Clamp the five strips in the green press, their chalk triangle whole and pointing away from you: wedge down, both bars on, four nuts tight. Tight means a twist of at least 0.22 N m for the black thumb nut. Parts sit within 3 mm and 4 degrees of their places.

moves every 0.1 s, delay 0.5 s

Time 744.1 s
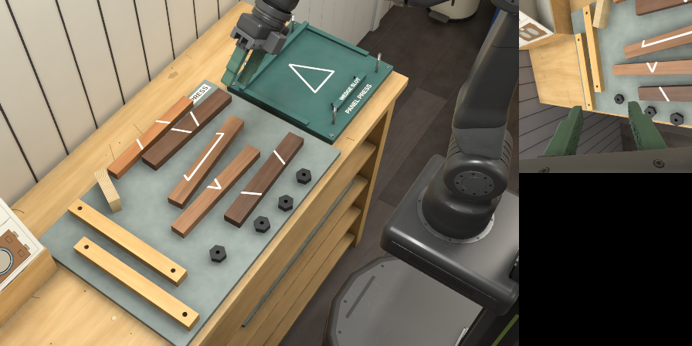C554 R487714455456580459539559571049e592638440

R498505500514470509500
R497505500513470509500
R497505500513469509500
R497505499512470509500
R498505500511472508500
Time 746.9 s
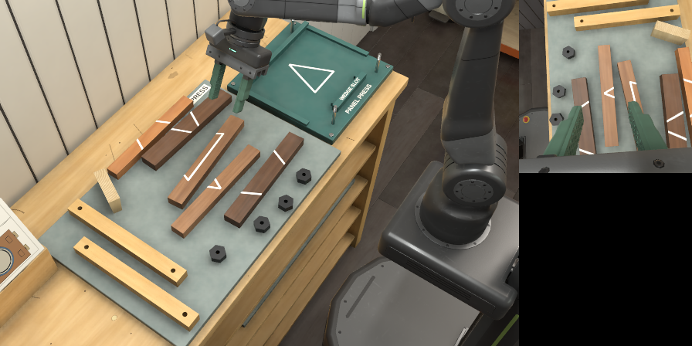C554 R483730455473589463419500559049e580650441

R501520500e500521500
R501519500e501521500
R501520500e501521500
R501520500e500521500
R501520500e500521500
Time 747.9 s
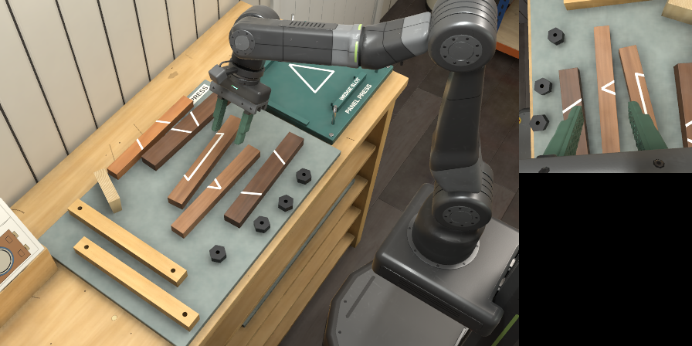C554 R483754455473589463419500559049e580672441

hold
hold
hold
R496511493497500503500
R490523486493500506500
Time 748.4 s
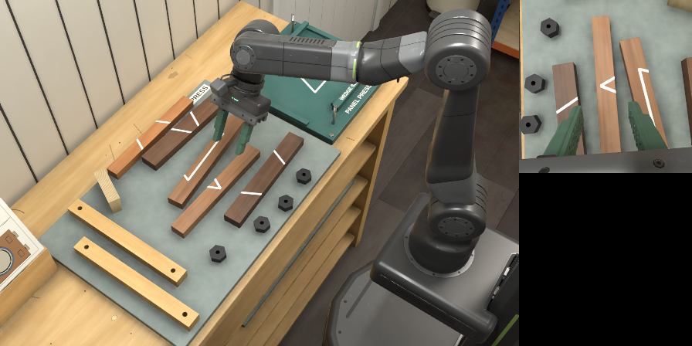C554 R483760455473589463419500559049e581679441

R486533480489500508500
R485537479487500509500
R488537483489501508500
R492534489493501506500
R497529494497500503500
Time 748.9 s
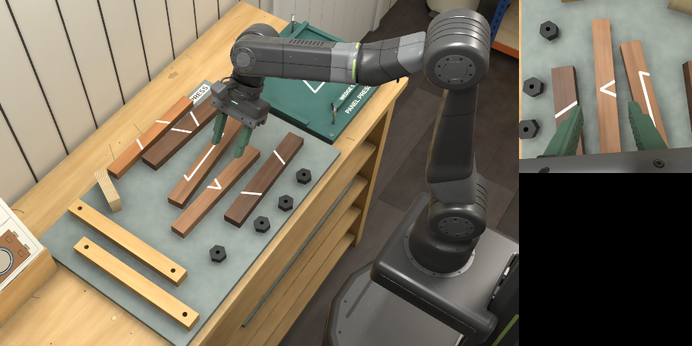C554 R481765452470586459419500559049e578680442

R500523498
R501513500
hold
hold
R501499500500500500474
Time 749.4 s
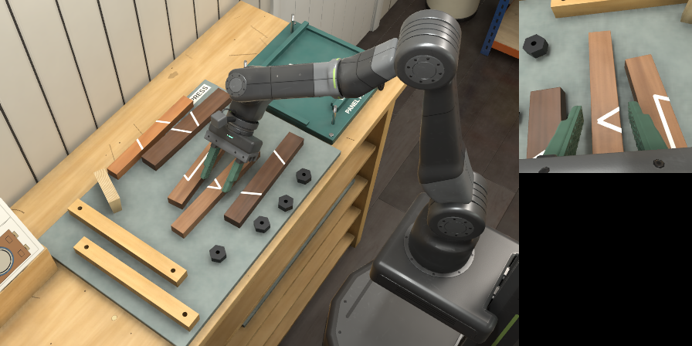C554 R475783444460575447420500559049e568683445

hold
hold
hold
hold
hold
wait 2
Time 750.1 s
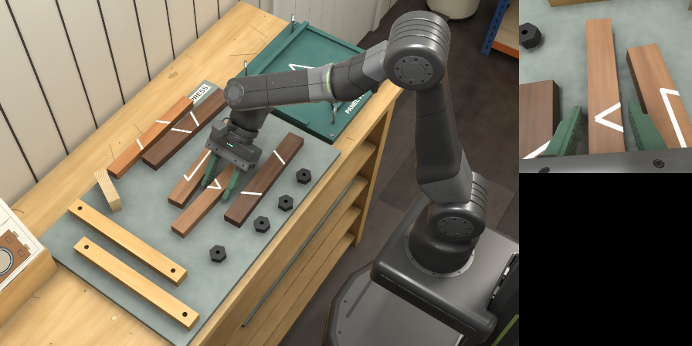C554 R475787444460575447420500559049e566684446

R501486500
R501472500
R502459501500501500500
R502455504500504500500
R505460516500514501500
R508470528500524501500
R511483536500531500500
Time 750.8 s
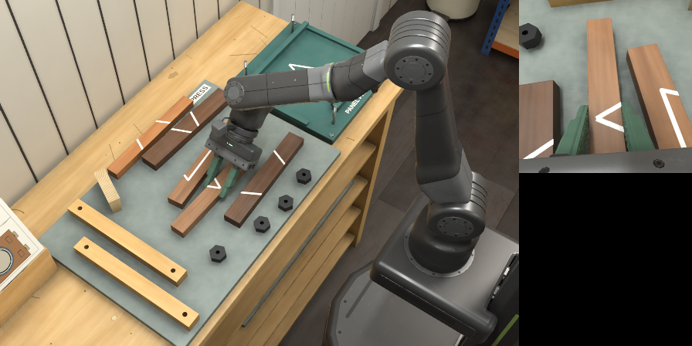C554 R475783445461575447420500559033e569683445

R512493540500534500500
R513499542500534500500
R513500542500534500500
R514500543500535500500
R515500542501535500500
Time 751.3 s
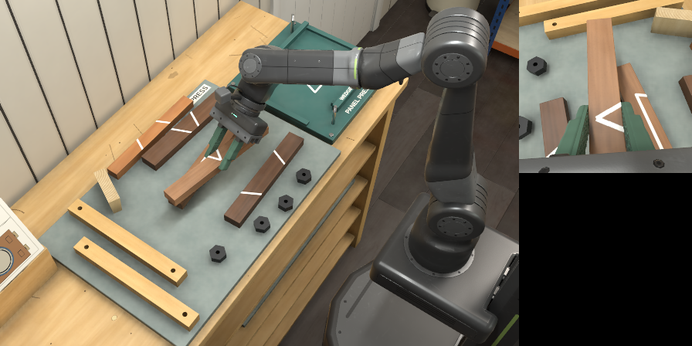C554 R477764453448575458437499578033e585678441

R514500540501533500500
R513500537501531500500
R513500535500529500500
R513499533500528501500
R514499534501529501500
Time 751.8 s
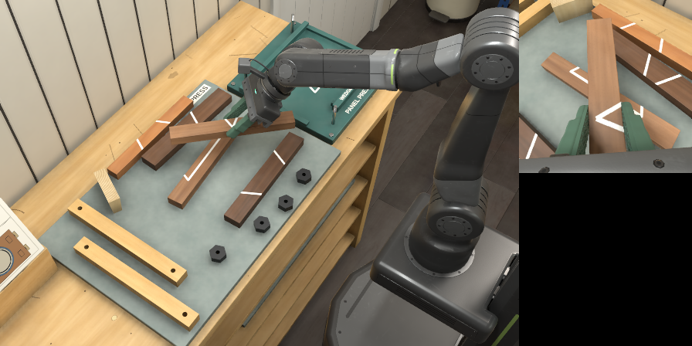C554 R484764475434575497495500600033e597676438

R516500536501531500500
R518501539501533500500
R518500540500534500500
R519499540500535500500
R520500540501535500500
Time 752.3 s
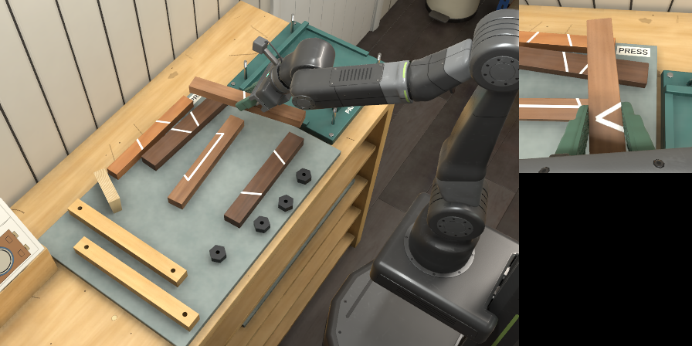C554 R491763494442575532548500587033e597676438

R521500540501535500500
R521500538500535500500
R522500537500535499500
R522500537500535499500
R521500536500535499500
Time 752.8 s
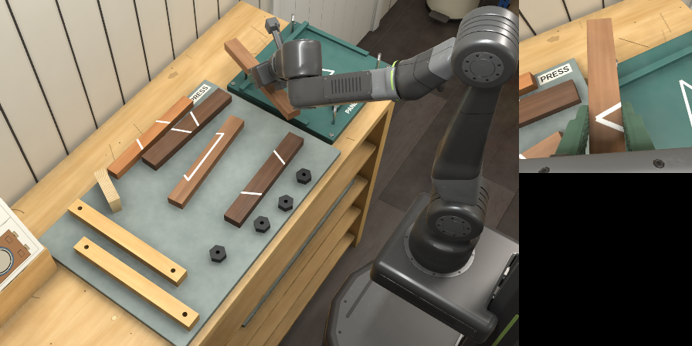C554 R501763515471575560590501543033e587678442

R520503533500534500500
R518515528501530500500
R514528522501523499500
R508532513500513499500
R504528504500505500500
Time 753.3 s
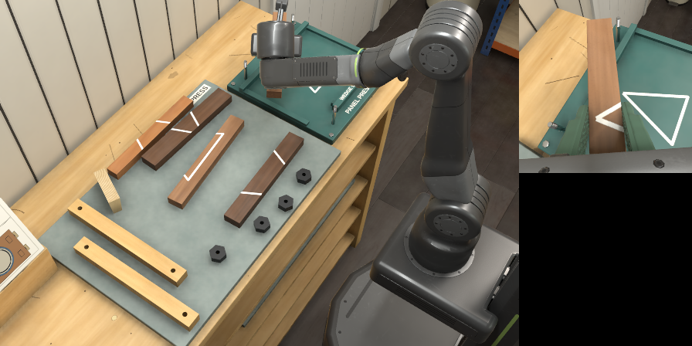C554 R512763535512575565598501481033e572683452

R503515500
R501505499500500500500
hold
hold
hold
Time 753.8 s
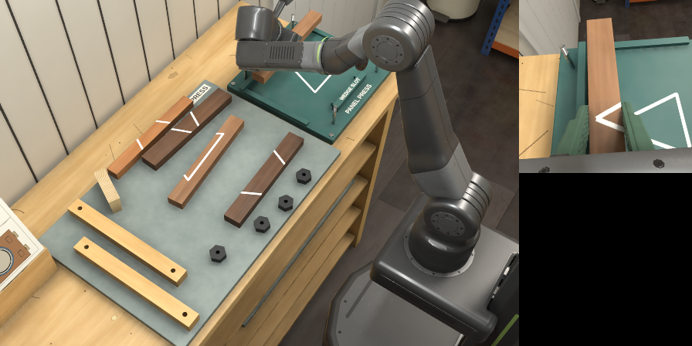C554 R518775547538574555582500443033e559690463

hold
R500498500
hold
R500498499
hold
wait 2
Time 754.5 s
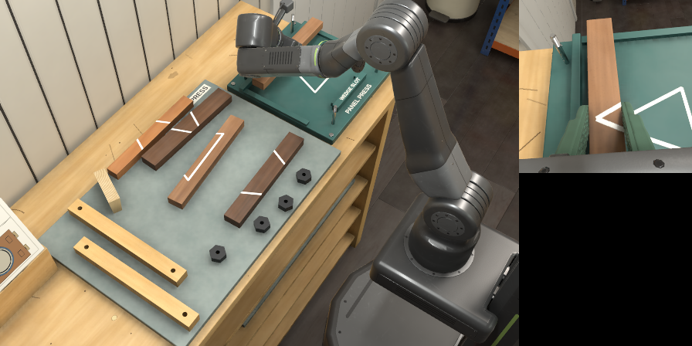C554 R519778547538574555582500443033e558691463

R501504499499500501500
R501508499498500501500
R501511499497500501500
R500511500498500502500
R501509500
R502506501
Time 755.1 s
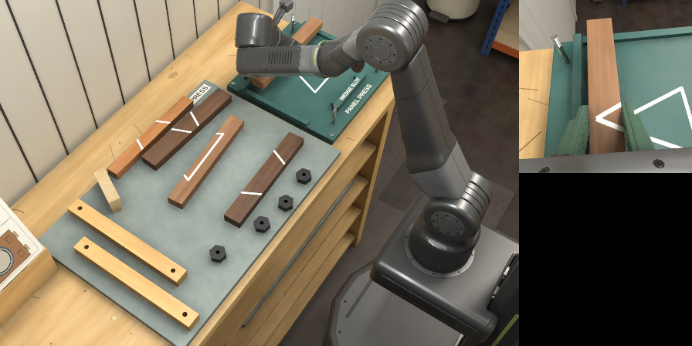C554 R518777547538574555582500443033e558691464

R502504501
hold
R501502500501500499500
R501502500502500498500
R500503499
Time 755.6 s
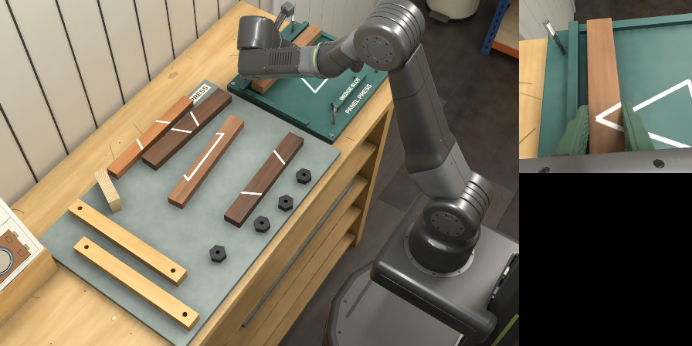C554 R519783547536577552582500443033e557692465

R500502499501500499500
hold
hold
R501499499500500500510
R501499499500500500506
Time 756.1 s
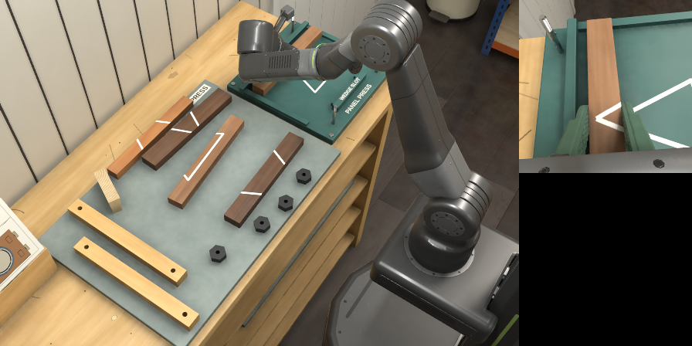C554 R519785547538575554582500443033e556693466

hold
hold
hold
hold
R501499500501500501500
R501495499503500504500
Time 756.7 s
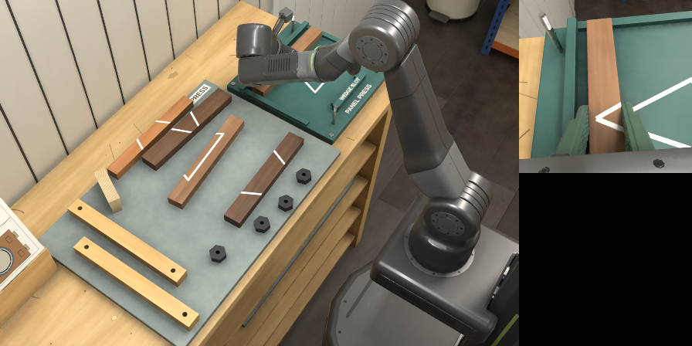C554 R519785547539575554582499443043e555693466

R501491499505500507500
R501491499506500510500
R501495499508500512500
R502497499509500512500
R501497499508500511500
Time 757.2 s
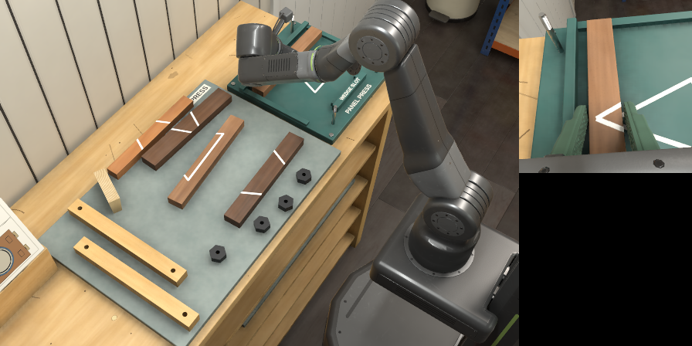C554 R519785547538575555582501442039e557692465

R498497501505500508500
R496498503503500505500
R494499504
R494500504
R496499503
